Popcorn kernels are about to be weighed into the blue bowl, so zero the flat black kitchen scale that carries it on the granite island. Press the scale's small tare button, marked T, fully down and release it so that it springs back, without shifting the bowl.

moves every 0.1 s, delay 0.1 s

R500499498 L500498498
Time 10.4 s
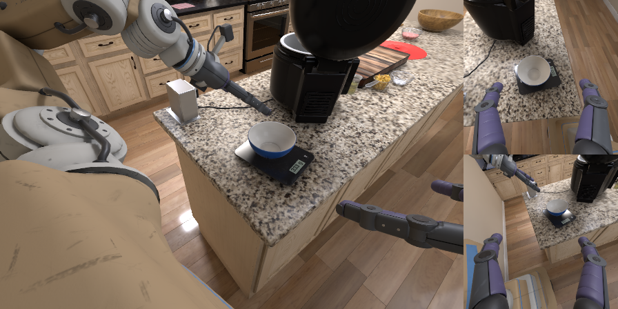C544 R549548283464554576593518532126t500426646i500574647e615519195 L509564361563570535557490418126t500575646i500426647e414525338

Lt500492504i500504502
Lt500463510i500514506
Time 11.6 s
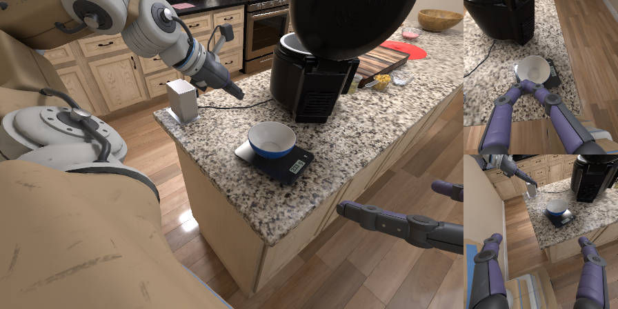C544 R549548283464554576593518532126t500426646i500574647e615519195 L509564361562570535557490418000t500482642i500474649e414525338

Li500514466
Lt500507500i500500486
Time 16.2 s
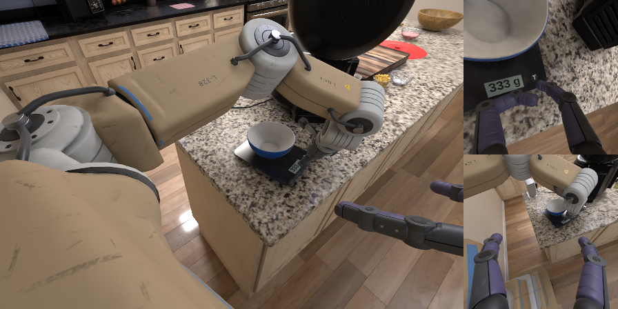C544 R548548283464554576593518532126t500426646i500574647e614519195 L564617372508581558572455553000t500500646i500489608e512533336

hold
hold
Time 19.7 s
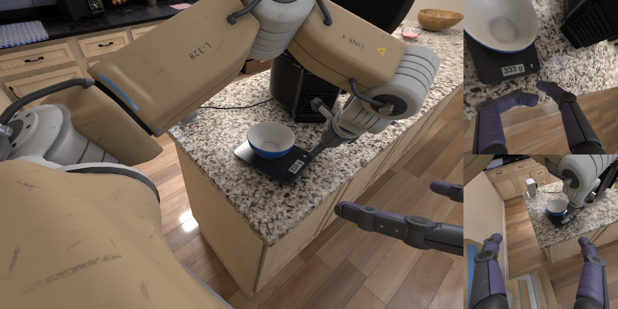C544 R548548283464554576593518532126t500426646i500574647e614519196 L565595361508582557572455553000t500500646i500489608e513512329

hold
hold
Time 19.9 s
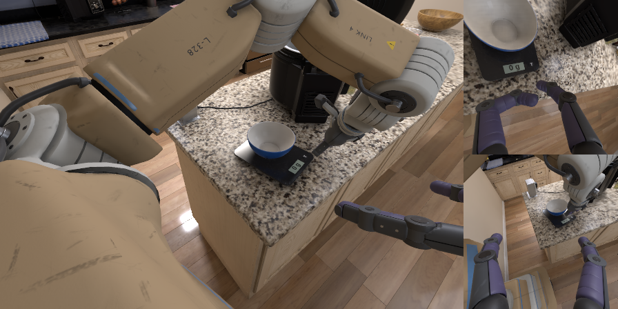C544 R548548283464554576593518532126t500426646i500574647e614519196 L565593359508582557572456553000t500500646i500489608e513511328

hold
hold
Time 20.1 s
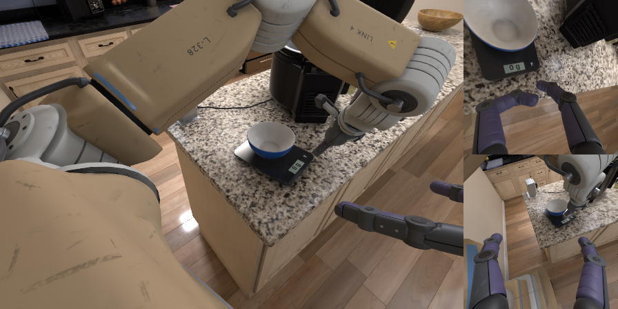C544 R548548283464554576593518532126t500426646i500574647e614519195 L565593359508582557572456553000t500500646i500489608e513511328

L498498499
L498497499
hold
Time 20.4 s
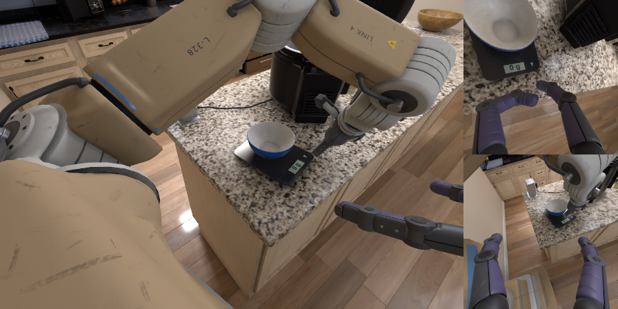C544 R548548283464554576593518532126t500426646i500574647e614519195 L565593359508582557572456553000t500500646i500489608e513511328

hold
hold
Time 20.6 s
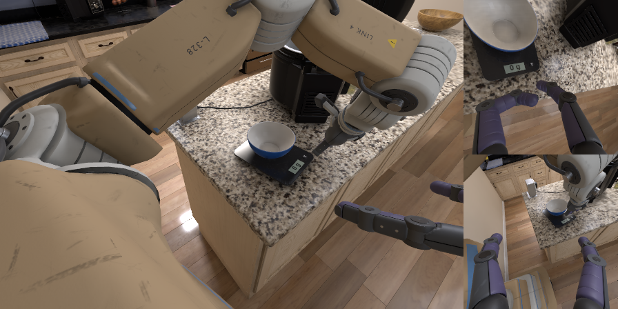C544 R548548283464554576593518532126t500426646i500574647e614519195 L565593359508582557572456553000t500500646i500489608e513511328

Lt500502501i500500503
Lt500519506i500492519
Lt500539508i500470536
Lt500561501i500447534
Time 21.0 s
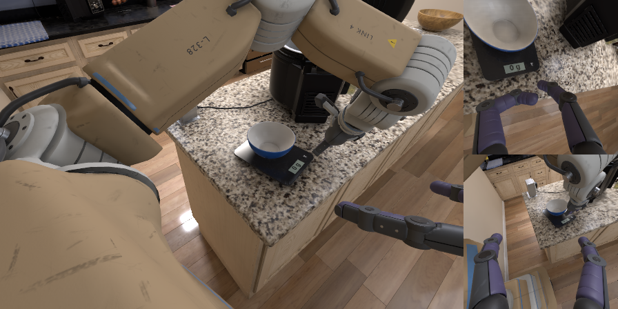C544 R548548283464554576593518532126t500426646i500574647e614519195 L565593359508582557572456553001t500505648i500487614e513511328

Lt500549497i500450519
Lt500533493
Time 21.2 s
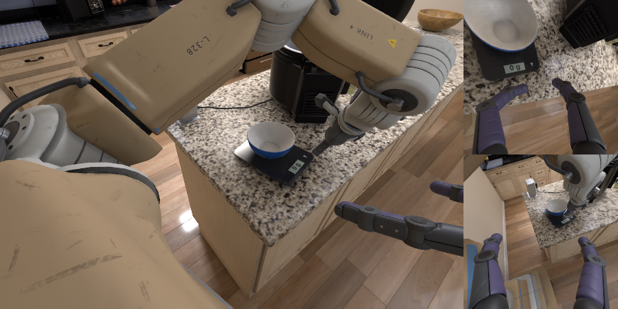C544 R548548283464554576593518532126t500426646i500574647e614519195 L565593359508582557572456553084t500551653i500450647e513511328

Lt500516494i500484498
hold
